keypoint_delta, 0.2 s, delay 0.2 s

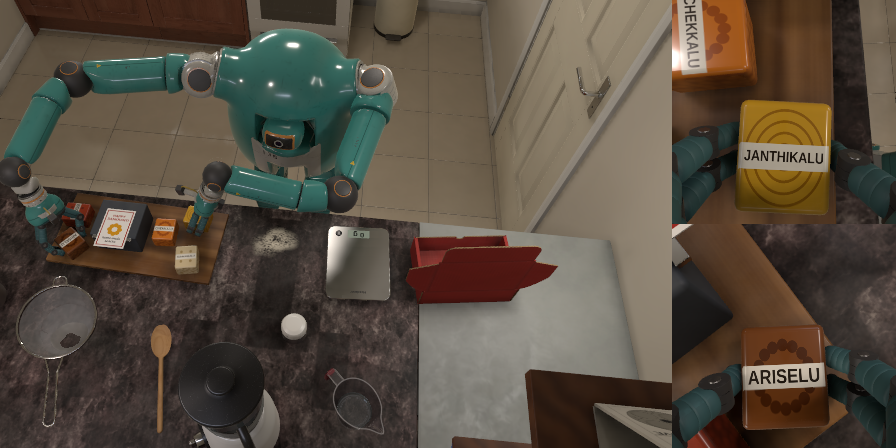R -648 1274 725, 28 92 -26, -66 -1 -75, 51, tips 0 -34 145, 12 34 146, -12 34 146. L -324 1283 809, -36 93 7, 19 0 98, 52, tips 0 35 145, 12 -35 146, -12 -35 146. Base. Camera 1317, 4 85 53, 100 -4 0

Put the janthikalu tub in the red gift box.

R500478500490501489511501511t500512498i500491499m500491499 L503478499497501485504501516t500488498i500510499m500509499 B500500500
